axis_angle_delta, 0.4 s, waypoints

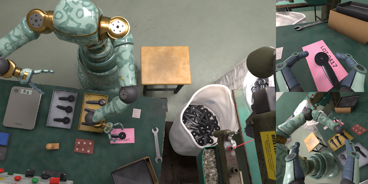R 342 -76 362, 11 83 -55, 82 -39 -42, 83, tips 0 -50 96, 0 49 97. L 499 214 51, 34 83 -44, 93 -38 -1, 46, tips 0 29 84, 0 -28 85. Camera 522 299 1200, -22 -2 -98, -12 99 1

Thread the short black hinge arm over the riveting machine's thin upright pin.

right position: 0.0 0.0 0.0; rotation: -0.50 -0.86 -0.12 0.1
left position: 0.5 1.0 -4.5; gripper: 4.6; thumb: 0.0 0.0 -0.1; index: 0.0 0.0 0.0
